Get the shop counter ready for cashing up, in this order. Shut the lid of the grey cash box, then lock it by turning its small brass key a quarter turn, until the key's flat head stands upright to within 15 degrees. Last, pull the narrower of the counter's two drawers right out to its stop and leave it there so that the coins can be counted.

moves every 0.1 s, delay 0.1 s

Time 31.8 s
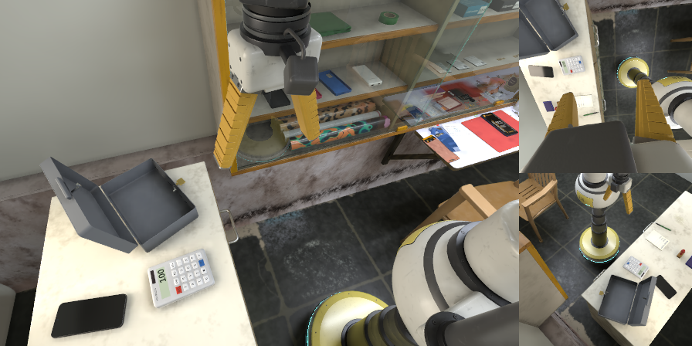C551 R503574316500600500591500542111e609487293

hold
R500502500
R500507500e500507500
R500515500e500516500
R500521500e500522500
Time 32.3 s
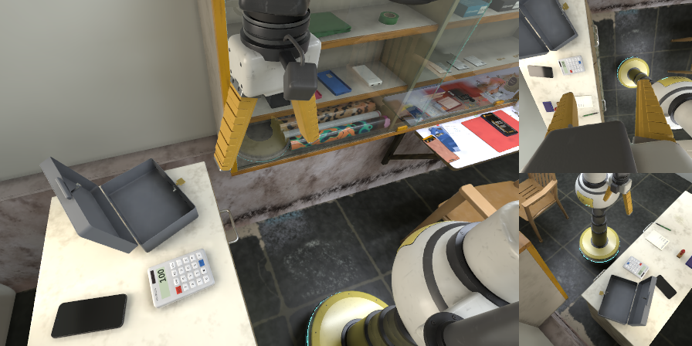C551 R503578316500600500591500542111e609490294

R500526500e499522500
R500526500e499521500
R500522500e500521500
R500521500e500521500
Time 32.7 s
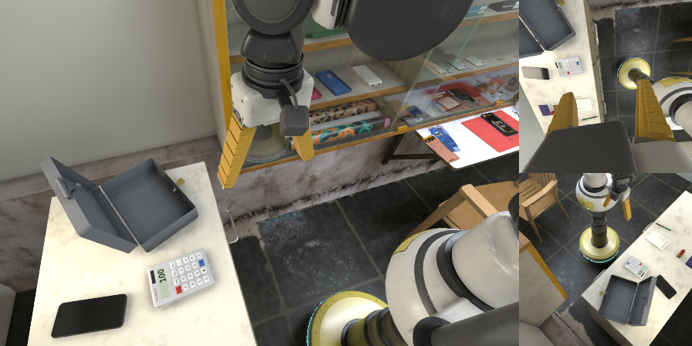C551 R503588316500600500591500542111e608499294

R500521500e500522500
R500522500e500522500
R500521500e500521500
R500521500e500521500
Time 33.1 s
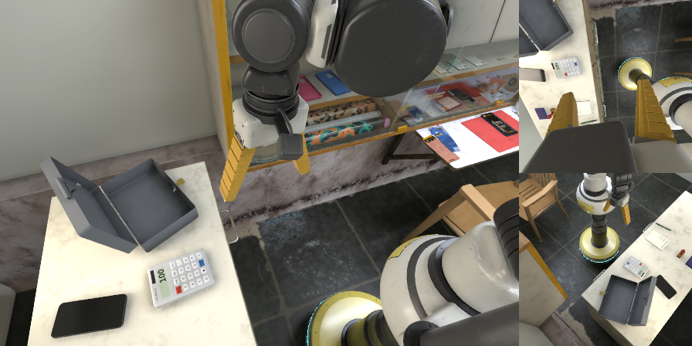C551 R503598316500600500591500542111e608508294

R500520500e500521500
R500518500e501521500
R500514500e502520500
Re502512500
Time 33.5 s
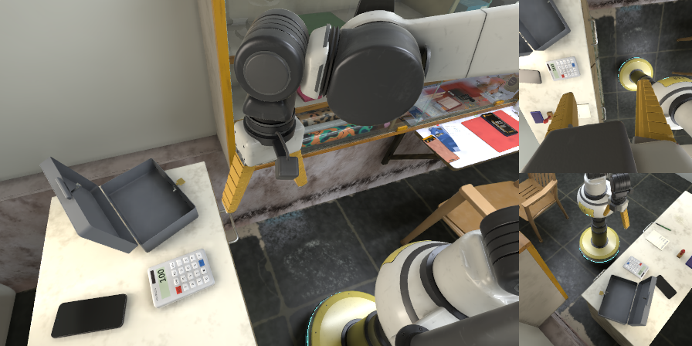C551 R503605316500600500591500542111e608515294

hold
hold
hold
R500501500
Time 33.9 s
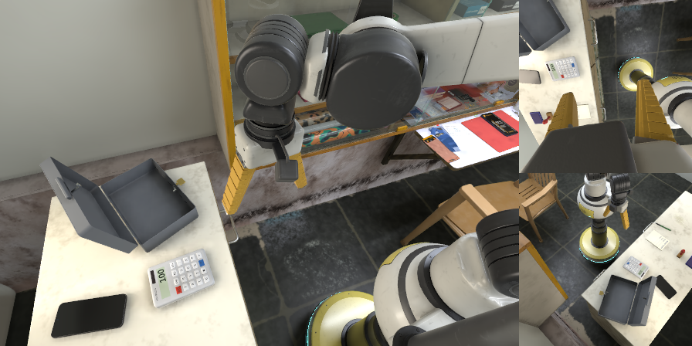C551 R503605316500600500591500542111e609518294

R499501500500500500460
R490501504499499501460
R478500509498498502460
R464501514498498503500
R454501518497497504460
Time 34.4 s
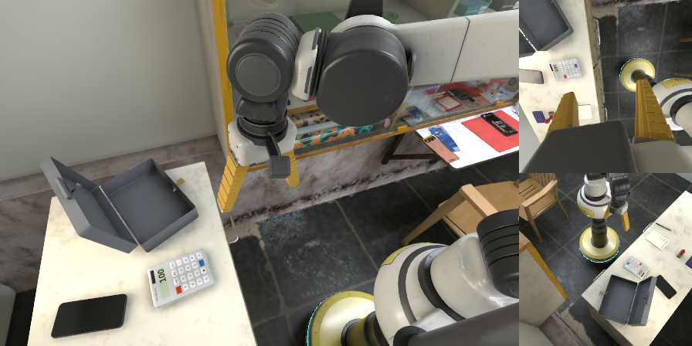C551 R497605319498600498590502544088e601519295

R446501519496496506465
R443501521496496507500
R443501519497496507500
R442501518497496508500
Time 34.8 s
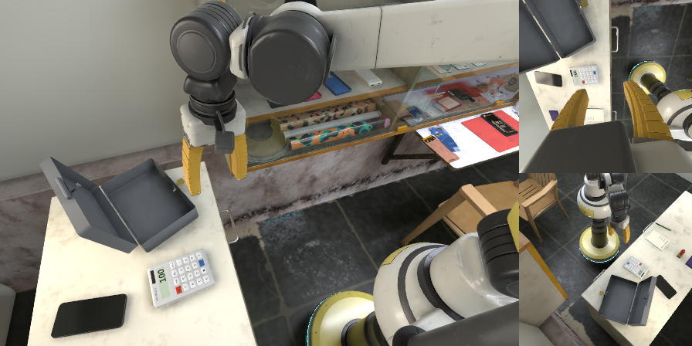C551 R474606327491599492587511548055e582524302

R441502517496496508500
R441502516496496509500
R442502514496496510500
R441502512496496511500
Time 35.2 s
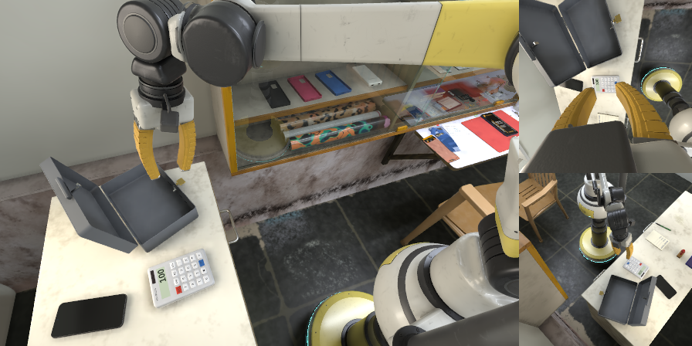C551 R449607334482597486582523552040e564534309

R439503510496495512500
R439504506496495513500
R441505500496496515500
R444505494496496516500
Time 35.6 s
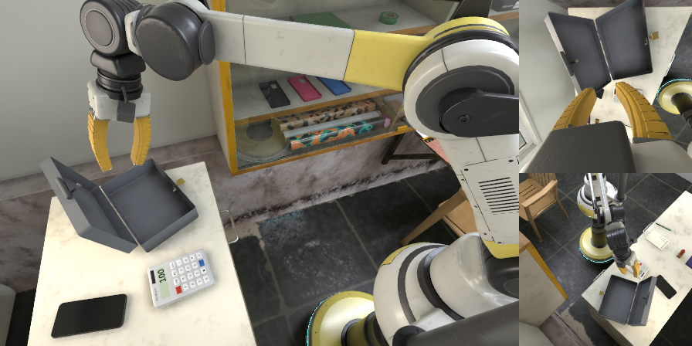C551 R424608337468592478573539556040e548549315

R455505489496496516500
R466505486497497514500
R482502490498499509500
R494500495
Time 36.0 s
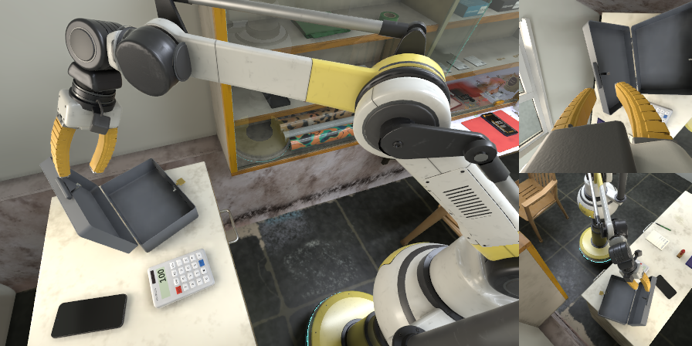C551 R406610332453583471562554557040e543556316

hold
hold
hold
R497506497
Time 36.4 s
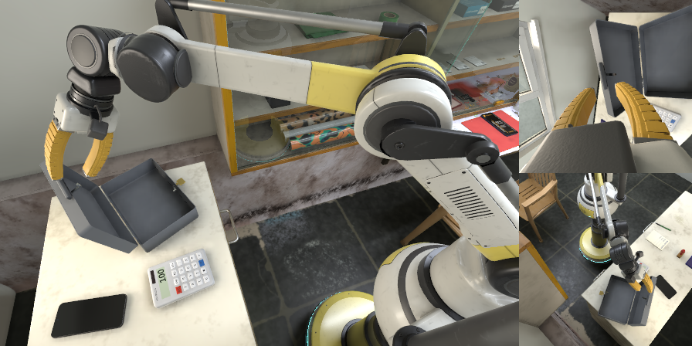C551 R406610332451582471561556556040e543555316

R494512494
R491518490
R490520490
R490520490
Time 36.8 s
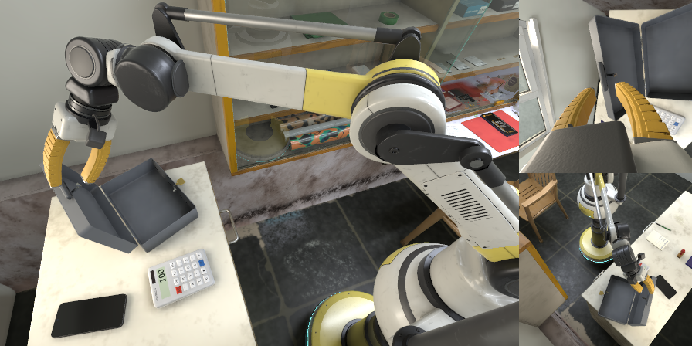C551 R403616329451582471561556556040e541558315

R490519491
R493514493
R495510496500500500460
R498505498
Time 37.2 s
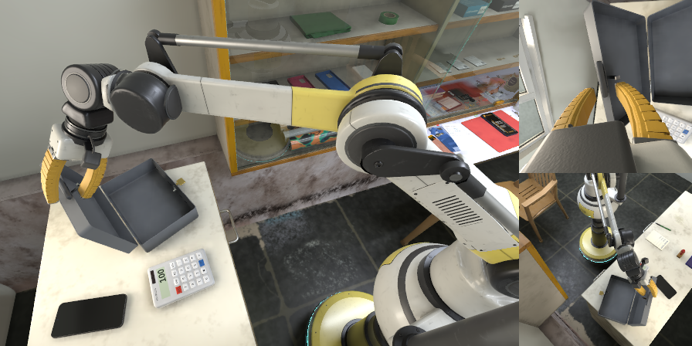C551 R400623326451582471561556556040e538561314

hold
hold
hold
hold
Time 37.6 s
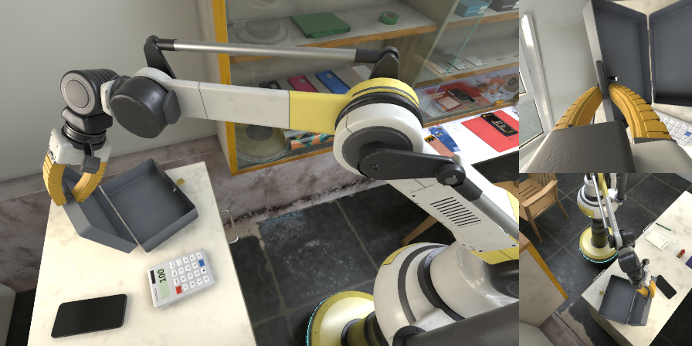C551 R399624325451582471561556556009e538562314

R501497501500500501500
R503496503497500505500
R506494505492500510500
R510492509487499515500
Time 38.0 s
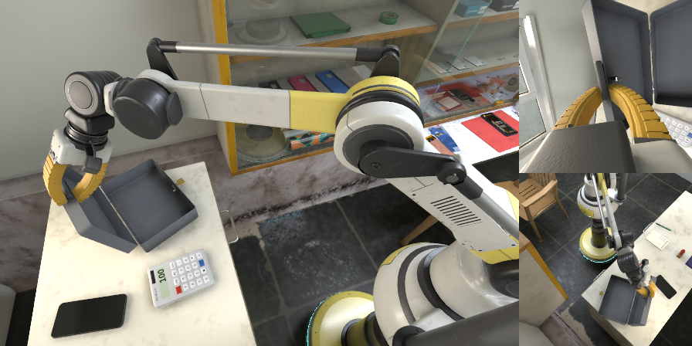C551 R399624326447578467558562553008e541558315

R513491511485499518500
R515492513483500519500
R517493515482500520500
R521494518482499521500
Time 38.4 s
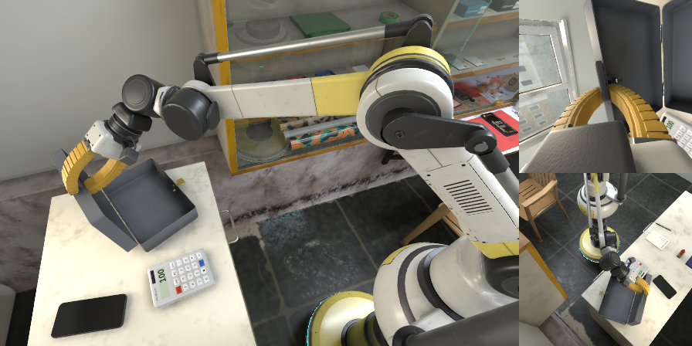C551 R404622330430552451539585535003e547554322

R524497522483499519500
R526504524488500513500
R527510525495500507500
R524511521501500501500
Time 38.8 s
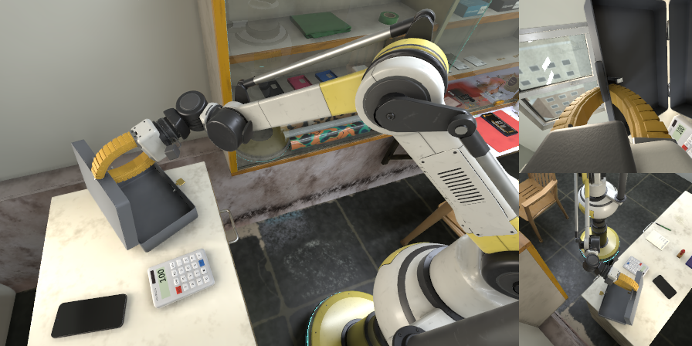C551 R414622339421523443518597515002e548557331

R519511517505500496540
R512507510506500496540
R506502505504500498540
R503500502503500499540
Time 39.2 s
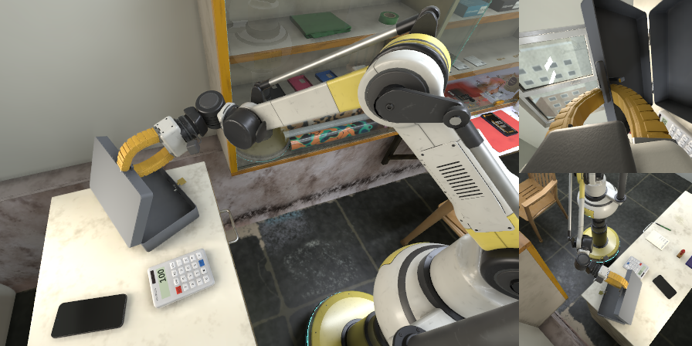C551 R420626345422525443520597516004e550556333

R500500500502500500537
hold
hold
hold
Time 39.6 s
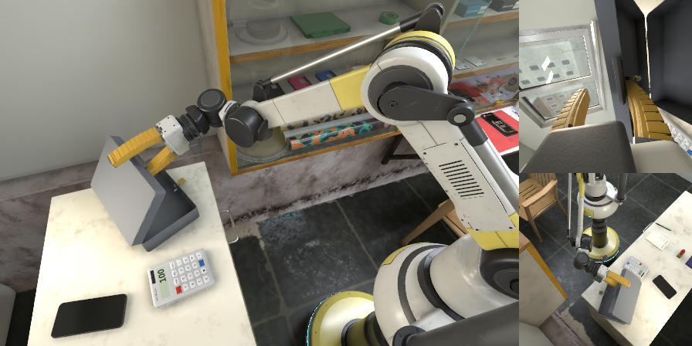C551 R421626346422527444520596519065e551555332

hold
R501505501504499495500
R504512502509499489500
R507519504513499485500
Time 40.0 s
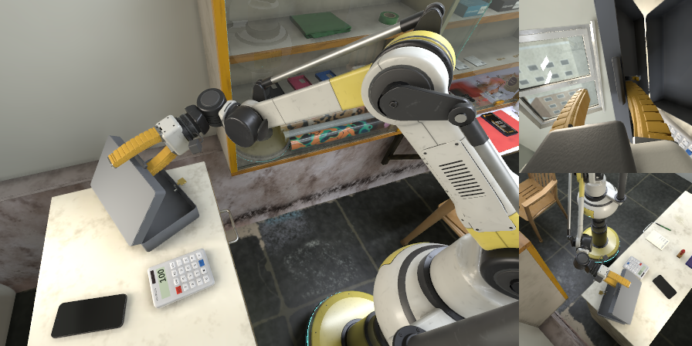C551 R421627346423530444522595521065e551555332

R510524505515498482500
R515527509514498481500
R519529512512498483500
R523527515507498489500
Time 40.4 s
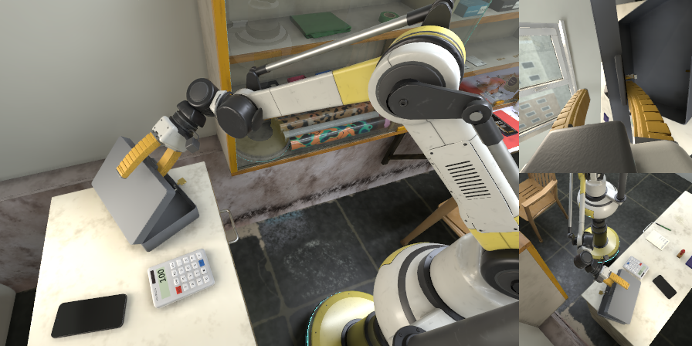C551 R427638349436560452544580541065e552553330

R523523516502497493500
R519520513499497496500
R512516508498498498500
R506510503
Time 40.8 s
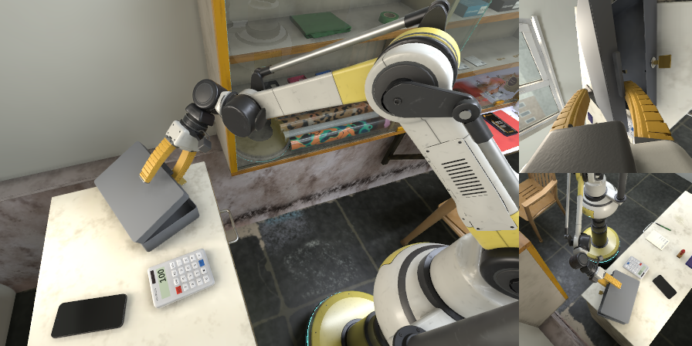C551 R435647355443567452549575545066e552555333

hold
hold
hold
R504501503
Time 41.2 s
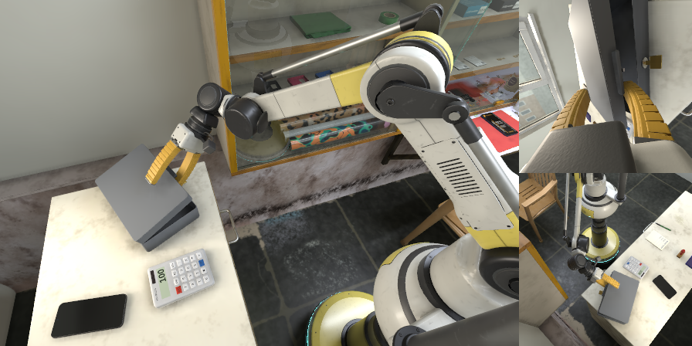C551 R436649356444566450550575544066e551556335

R508504506500499500500
R509508508
R508513508
R505514505
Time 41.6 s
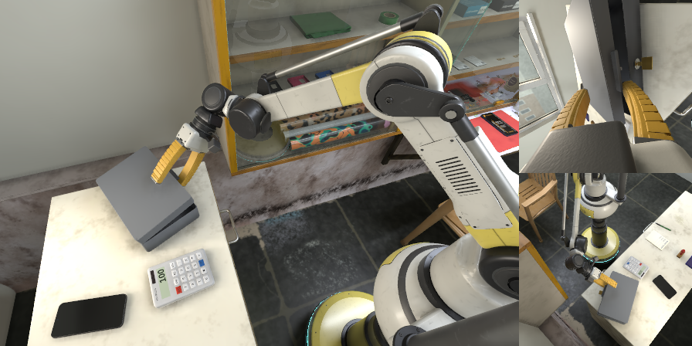C551 R439653358444566450549575545066e552557337

R503512502
R501510501501499499500
R502509501
R506505506500501500500
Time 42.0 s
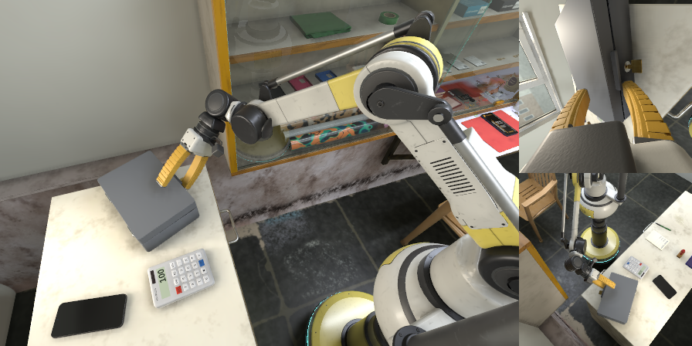C551 R440657359445567450549574545066e551559338

R511502512500502501480
R516502519499504503500
R516505523497507504500
R513507525495512507500
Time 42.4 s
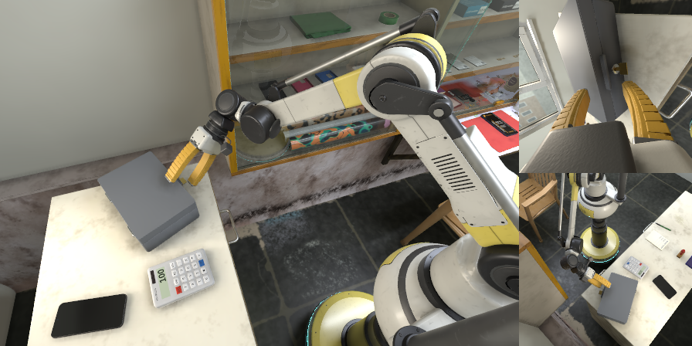C551 R446659366440564452549577540056e554559342

R510509526494516510460
R506510524494518511466
R502510521494518511500
R499509516495515509500
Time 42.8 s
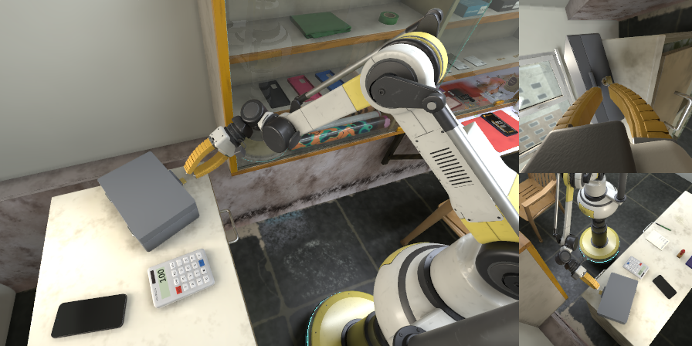C551 R449663377420548464544587521013e556562347

R498506511496511506500
R498504505498506503500
R500501501
R500500500
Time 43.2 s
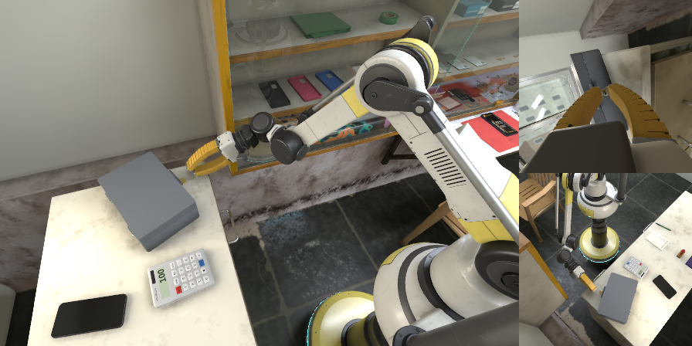C551 R448665380414542471540591513013e556565349

hold
hold
hold
R498503498
R495507496
